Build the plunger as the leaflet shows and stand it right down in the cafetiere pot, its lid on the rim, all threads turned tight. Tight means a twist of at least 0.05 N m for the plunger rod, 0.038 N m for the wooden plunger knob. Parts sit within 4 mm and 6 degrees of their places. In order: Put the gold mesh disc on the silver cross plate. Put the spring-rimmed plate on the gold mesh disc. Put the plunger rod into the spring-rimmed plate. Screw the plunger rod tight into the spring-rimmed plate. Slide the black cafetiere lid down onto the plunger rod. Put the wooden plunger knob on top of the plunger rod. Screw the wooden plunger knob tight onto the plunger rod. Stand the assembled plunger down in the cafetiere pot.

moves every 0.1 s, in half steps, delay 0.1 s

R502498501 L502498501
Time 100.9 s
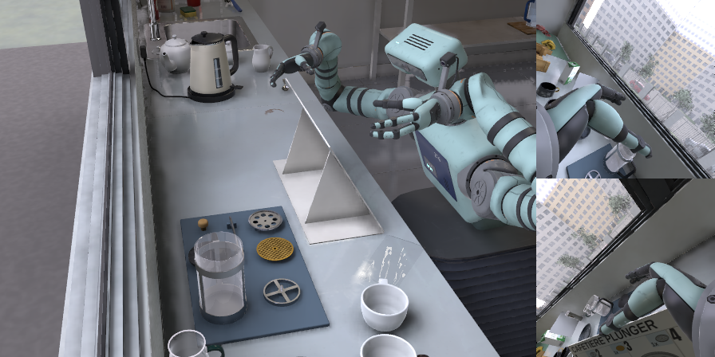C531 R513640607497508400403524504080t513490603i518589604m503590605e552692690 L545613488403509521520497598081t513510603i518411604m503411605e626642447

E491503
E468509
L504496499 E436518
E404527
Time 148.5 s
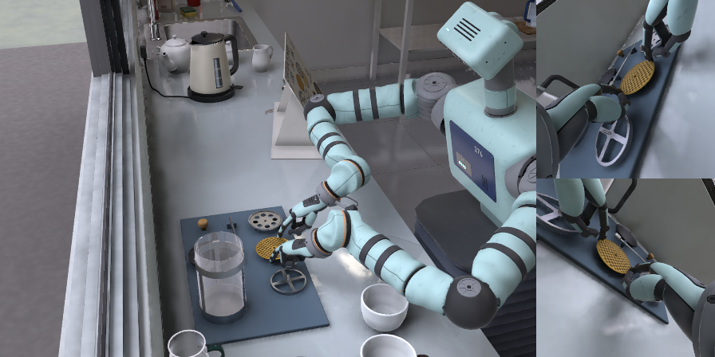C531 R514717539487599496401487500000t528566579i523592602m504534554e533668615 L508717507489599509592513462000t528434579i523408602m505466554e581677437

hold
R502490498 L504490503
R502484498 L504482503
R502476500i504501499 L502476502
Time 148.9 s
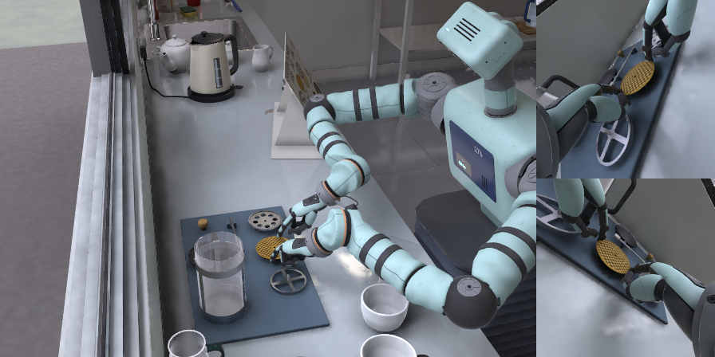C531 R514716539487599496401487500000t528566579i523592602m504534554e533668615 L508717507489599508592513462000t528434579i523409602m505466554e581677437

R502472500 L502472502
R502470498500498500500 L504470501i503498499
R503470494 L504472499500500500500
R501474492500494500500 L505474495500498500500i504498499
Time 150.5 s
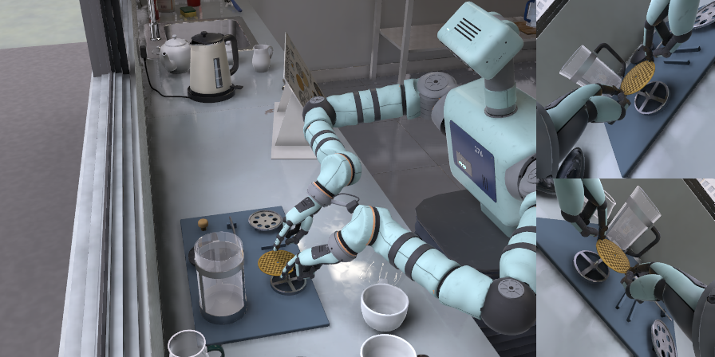C531 R510707518489599492407487466000t528566579i524592602m504534554e532666605 L515707485487599505599513496000t528434579i524408603m505466554e592668425

R500498488498492500500 L505496493500496500500
hold
hold
R504496499i505502499 Li504498498
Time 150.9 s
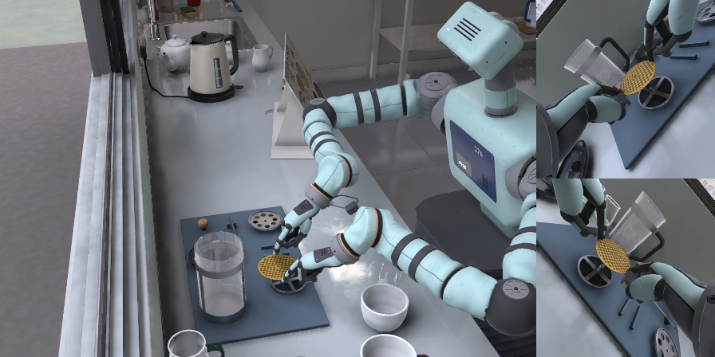C531 R509707515489599491408487463000t528566579i524592602m504534554e532666603 L515707483487599504599513500000t528434579i524407603m505466554e593668424

Li504499499
L503496504i505498498
R506500501 L505500505i505497498
R512504502i505502499 L509502507
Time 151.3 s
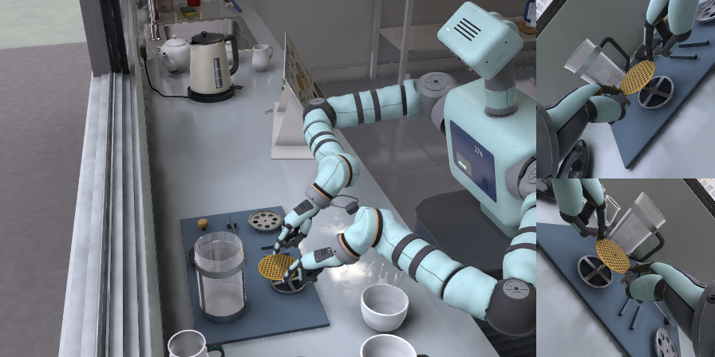C531 R509707515489599491408487463000t528566579i524592602m504534554e532666603 L516708483487599504599513500000t528434579i524408602m505466554e593668424

R518508502 L515506508i504498498
R522510503 L519510509
R522510503i505503498 L521512509
R520510503 L519510509
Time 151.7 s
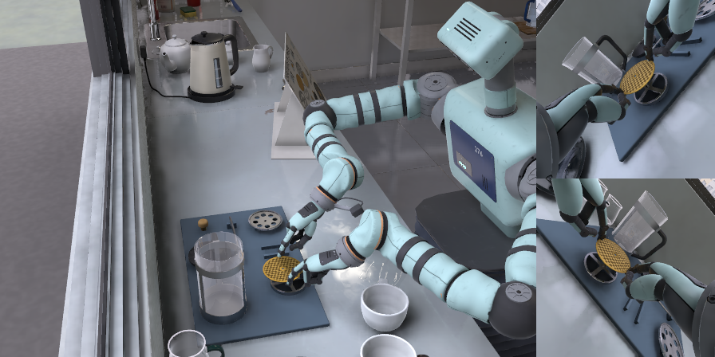C531 R512710516489599491408487463000t528566579i524593602m504534554e532668604 L519710484487599504599513500000t528434579i524408601m505466554e595669424

R516510502e500502500 L511508508i505498499
R510508501i505500499 L507506507
R506506501 L505506507
R504506501 L503504506
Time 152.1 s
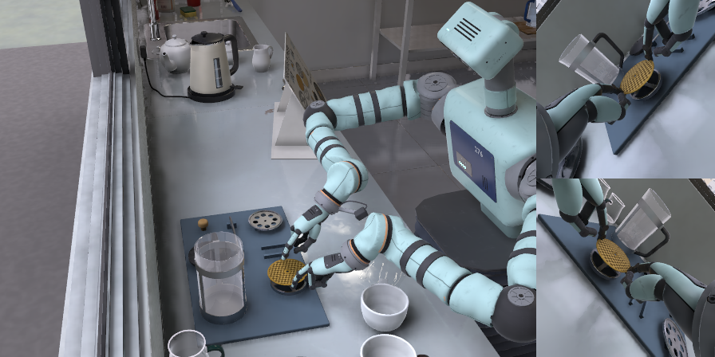C531 R514712516489599491408486463000t528566579i524593601m504534554e532668604 L521712484487599504599513500000t528434579i524407601m505466554e596670423

Ri504500500
L501498504
hold
Li504498500
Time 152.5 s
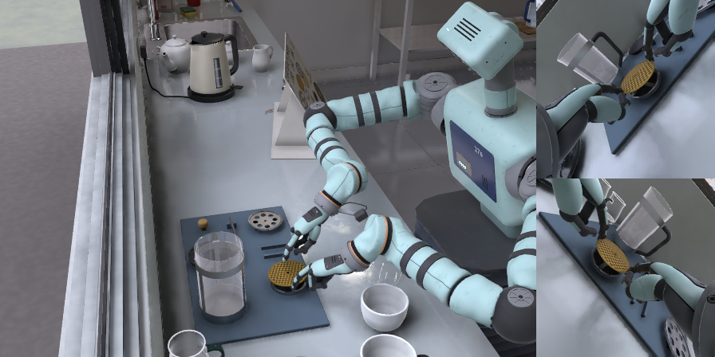C531 R514713516489599491408487463000t528566579i524592602m504534554e532669604 L521713484487599504599513500000t528434579i525407601m505466554e596671423

R504498499 L501498506
Ri505502499 Li504500500
R504500501 L503500506i504500500
R504502501 L503502506
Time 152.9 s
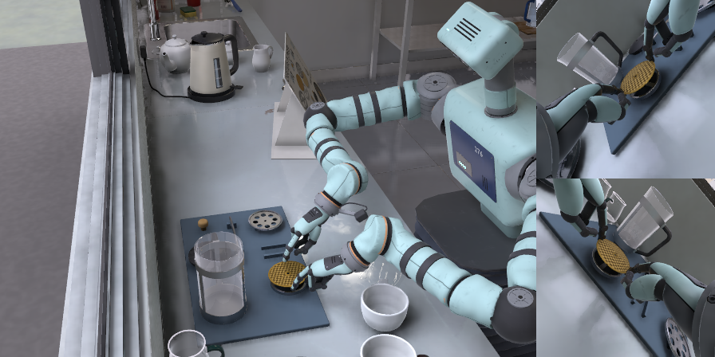C531 R514713516489599491408487463000t528566579i524591602m504534554e533669604 L521713484487599504599513500000t528434579i524408602m505466554e596671423

R504502501 L503502506
R504502501i505502499 L503502504i504498499
L501502504
R502500498i505502499 L501500504
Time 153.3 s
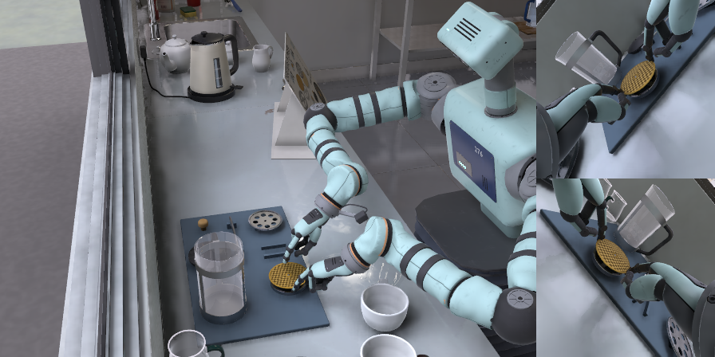C531 R515714516489599491408487463000t528566579i524592602m504534554e533670604 L521715484487599504599513500000t528434579i524408603m505466554e596672423

hold
R504498501 Li504497498
hold
hold
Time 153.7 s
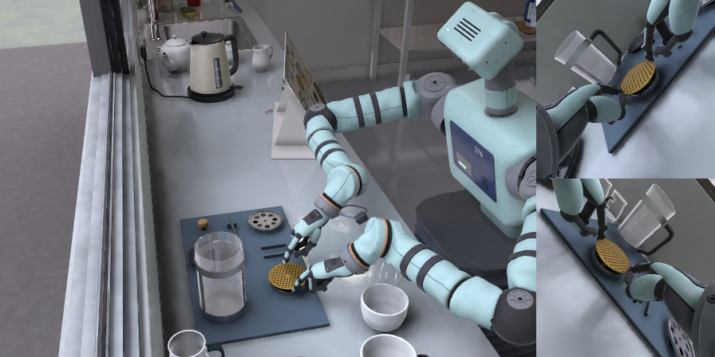C531 R515715516489599491408487463000t528566579i524592602m504534554e533670604 L521715484487599504599513500000t528434579i524408602m505466554e596672423

R502502500 L501504506i504498499
R502508500 L501508506
R504510499 L501510504
R504510501 L501508504
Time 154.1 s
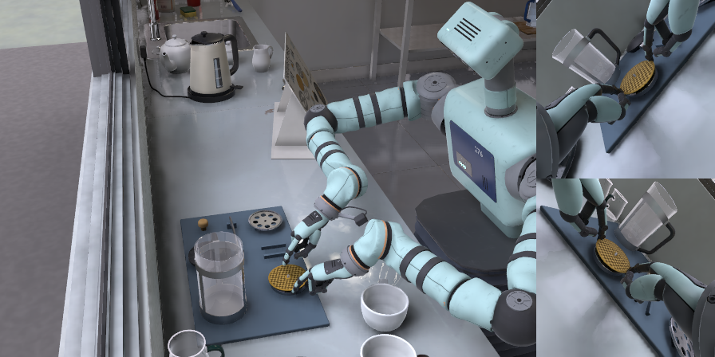C531 R515716516489599491408487463000t528566579i524592602m504534554e533671604 L521716484487599504599513500000t528434579i524407602m505466554e596673424

R502504502 L502506500i504500499
R499500506 L503504496
R499498510 L503504492i503502500
R499498510 L503502492i502501500
